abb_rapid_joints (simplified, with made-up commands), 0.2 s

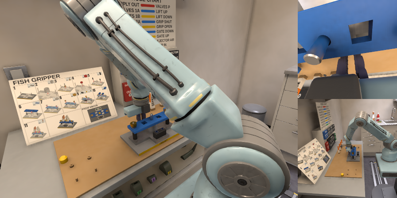R joints -29 46 -53 119 42 52 105, 491 -70 58, -1 1 -100, -1 100 1, 12. Torso joints 514. Base. Camera -29 252 410, 76 -53 -37, -59 -80 -6
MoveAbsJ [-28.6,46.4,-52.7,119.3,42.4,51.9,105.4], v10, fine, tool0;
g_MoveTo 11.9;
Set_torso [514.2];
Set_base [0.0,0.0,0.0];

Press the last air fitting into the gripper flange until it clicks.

g_MoveTo 27.2;
Set_base [0.0,-0.1,0.0];
